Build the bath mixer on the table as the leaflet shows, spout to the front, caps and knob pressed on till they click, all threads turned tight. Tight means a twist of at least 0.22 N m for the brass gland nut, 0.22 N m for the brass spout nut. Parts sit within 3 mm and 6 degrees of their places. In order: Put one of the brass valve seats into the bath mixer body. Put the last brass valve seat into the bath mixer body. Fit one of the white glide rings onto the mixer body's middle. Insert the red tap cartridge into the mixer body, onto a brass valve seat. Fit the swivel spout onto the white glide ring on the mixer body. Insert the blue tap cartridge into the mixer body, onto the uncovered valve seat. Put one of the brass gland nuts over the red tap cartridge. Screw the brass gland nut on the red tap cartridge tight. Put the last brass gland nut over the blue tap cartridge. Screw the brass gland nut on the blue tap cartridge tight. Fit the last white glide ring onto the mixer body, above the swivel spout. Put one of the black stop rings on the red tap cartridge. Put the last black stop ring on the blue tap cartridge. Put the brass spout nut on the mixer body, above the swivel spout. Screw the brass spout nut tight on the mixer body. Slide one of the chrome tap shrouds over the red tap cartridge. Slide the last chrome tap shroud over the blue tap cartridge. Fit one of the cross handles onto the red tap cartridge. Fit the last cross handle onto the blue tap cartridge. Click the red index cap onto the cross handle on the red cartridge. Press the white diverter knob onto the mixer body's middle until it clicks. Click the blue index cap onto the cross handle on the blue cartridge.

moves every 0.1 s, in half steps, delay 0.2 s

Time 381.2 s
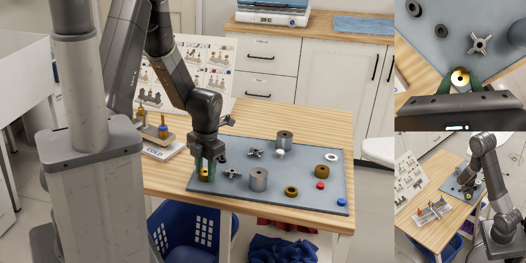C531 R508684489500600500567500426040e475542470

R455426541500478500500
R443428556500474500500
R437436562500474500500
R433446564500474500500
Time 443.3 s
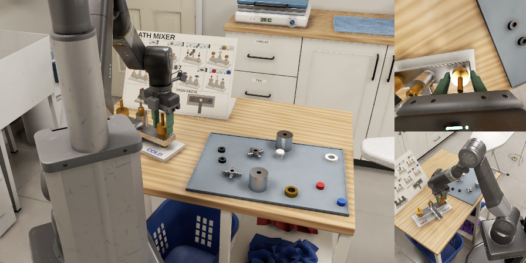C531 R475669530500600500583500444048e450540476

R500498497501390498500
R498498499501390498500
R497498497500390500500
R498498499500390500500
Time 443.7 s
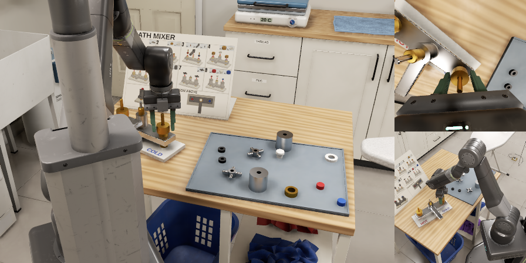C531 R475669530500600500597500523048e450540476

R500498497500390500500
R500498497500390500500
R500498497501390498500
R498498499501390498500
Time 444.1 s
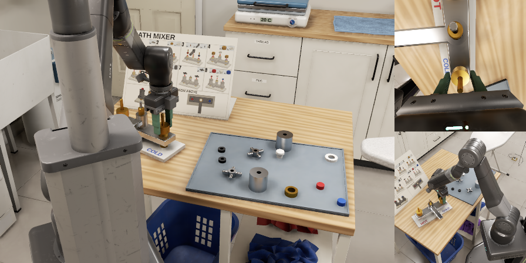C531 R475669530500600500549500587048e450540476

R498498499500390500500
R500500497500390500500
R500500497500390500500
R497498497500392500500
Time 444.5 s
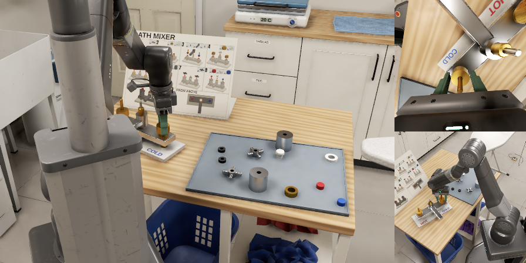C531 R475669530500600500469500595048e450540476

R498498499500408500500
R500498497500430500500
R500498497502460501500
hold
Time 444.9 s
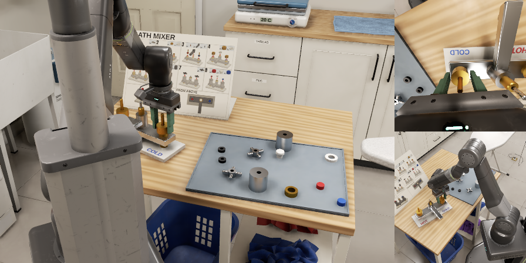C531 R475669530500600500413500550048e450540476

hold
hold
R498498499500502500478
R498498499500504497500
R498500499500514497500
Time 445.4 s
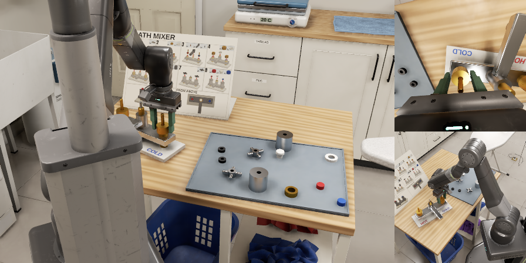C531 R475669530499600500408499539048e450540476

R500500497500530500500
R500498497502562501500
R500498497502590501500
R500498497500602500500
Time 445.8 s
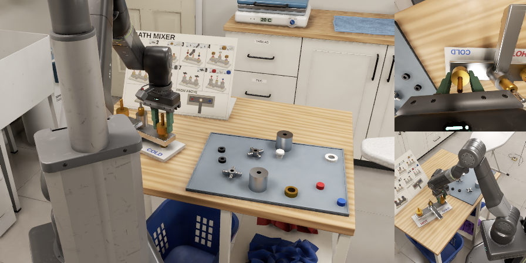C531 R475669530500600500416500555040e450540476

R500498497500602500500
R500498497500602500500
R500498497500604500500
R500498497500604500500
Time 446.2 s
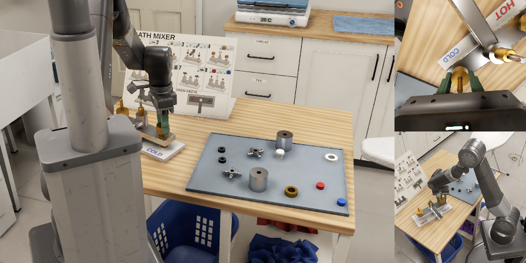C531 R475669530500600500476500597040e450540476

R500498497500604500500
R500498497500604500500
R500498497500604500500
R500498497500604500500
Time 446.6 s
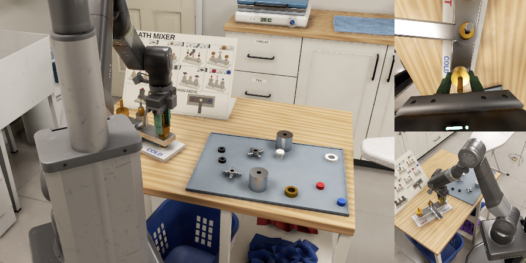C531 R475669530500600500552500585040e450540476

R500498497501604498500
R500498497501604498500
R500498497500604500500
R500498497500604500500
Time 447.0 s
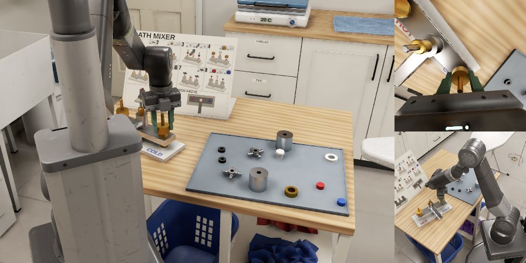C531 R475669530500600500597500524040e450540476

R500498497500602500500
R500498497500602500500
R500498497500604500500
R500498497500604500500
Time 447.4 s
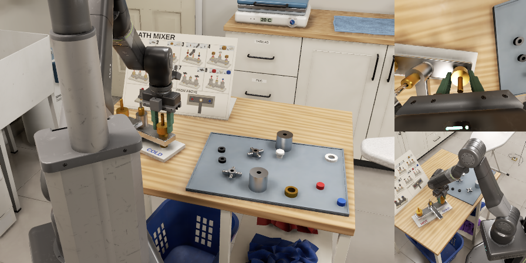C531 R475670530500600500586500449040e450540476

R500498497500604500500
R500498497500604500500
R500498497500600500500
R500498497500586500500
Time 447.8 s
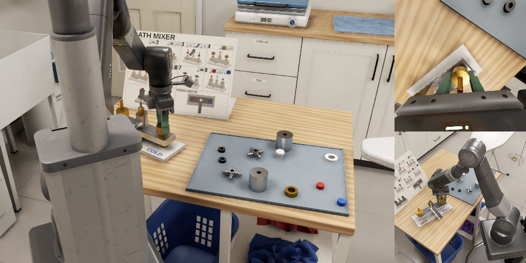C531 R475670530500600500525500403040e450540476

R500498497500568500500
R500498497500538500500
hold
R500498497500502500500
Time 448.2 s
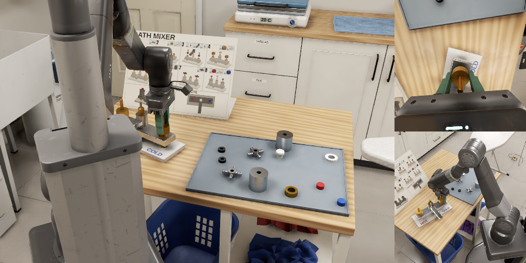C531 R475670530500600500468500405040e450540476

hold
R500498497500504500500
R500498497500520500500
R500498497500534500500
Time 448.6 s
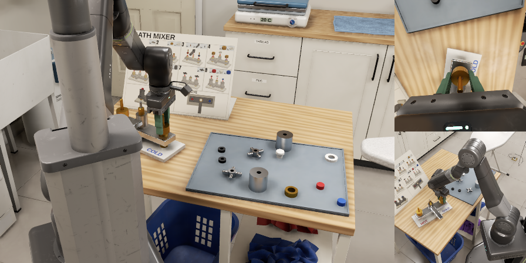C531 R475670530500600500465500406040e450540476

R500498497500524500500
R500498497500510500500
hold
hold
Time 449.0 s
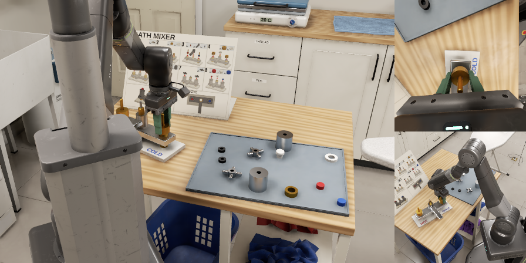C531 R475670530500600500451500413040e450540476

R500498497500514500500
R500498497500524500500
R500498497500520500500
hold
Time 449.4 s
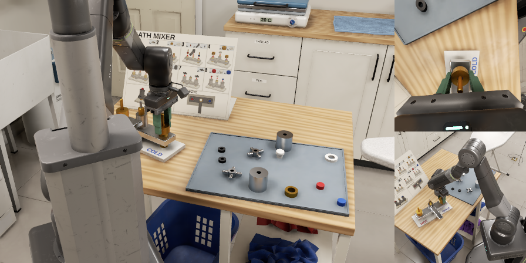C531 R475670530500600500445500416040e450540476

hold
R500498497500504500512
hold
hold
